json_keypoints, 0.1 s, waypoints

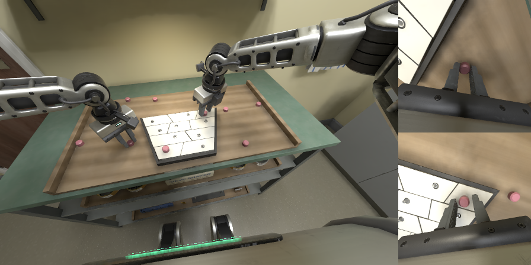R 506 -81 862, 17 12 -98, 57 -82 0, 31. L 415 204 830, 1 0 -100, -70 71 0, 21. Base. Head -7 51. Camera 116 -9 1215, 62 -8 -78, -12 -99 0
{"right": {"points": [485.4, -95.2, 979.3, 491.6, -60.3, 861.9, 520.3, -102.1, 861.9]}, "left": {"points": [414.5, 203.4, 950.2, 400.8, 218.0, 830.1, 429.5, 189.0, 830.2]}, "base": [0.0, 0.0, 0.000], "head": [-0.123, 0.891]}

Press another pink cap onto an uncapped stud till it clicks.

{"right": {"points": [484.8, -95.6, 978.5, 490.4, -60.1, 861.1, 520.2, -102.5, 861.1]}, "left": {"points": [415.2, 203.9, 950.1, 403.8, 214.4, 830.1, 425.9, 192.4, 830.1]}, "base": [0.0, 0.1, 0.000], "head": [-0.109, 0.873]}
